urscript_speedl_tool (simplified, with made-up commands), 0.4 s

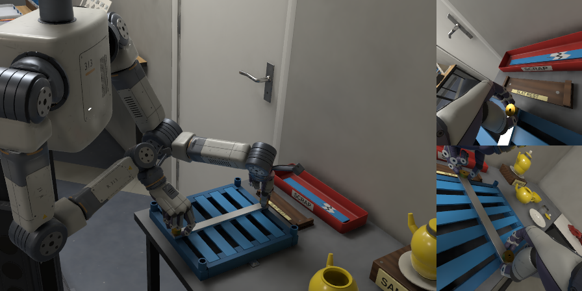R -73 842 1109, 0 100 0, 89 0 -46, 34, tips 15 22 124, 24 71 125, 7 71 125, -10 40 66, -22 39 60. L 179 842 1260, 0 100 0, -19 0 -98, 20, tips 15 -28 124, 24 -63 124, 6 -64 124, -10 -42 57, -22 -42 51. Base. Camera 1663, 2 47 88, 100 -5 0

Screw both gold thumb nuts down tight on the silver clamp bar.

right: speedl(in_tool([0.001, -0.001, 0.002, 0.00, -0.01, -2.15]), a=5)
right: rq_move(165)
right: set_thumb([0.000, 0.000, 0.000])
right: set_index([0.000, 0.000, 0.000])
right: set_middle([0.000, 0.000, 0.000])
right: set_ring([0.000, 0.000, 0.000])
right: set_little([0.000, 0.000, 0.000])
left: speedl(in_tool([0.001, 0.000, 0.000, -0.01, -0.02, 2.16]), a=5)
left: rq_move(242)
left: set_thumb([0.002, -0.009, -0.005])
left: set_index([0.000, 0.003, 0.000])
left: set_middle([-0.003, 0.008, -0.002])
left: set_ring([0.001, -0.004, -0.002])
left: set_little([0.000, 0.000, 0.000])
set_base([0.000, 0.000, 0.000])
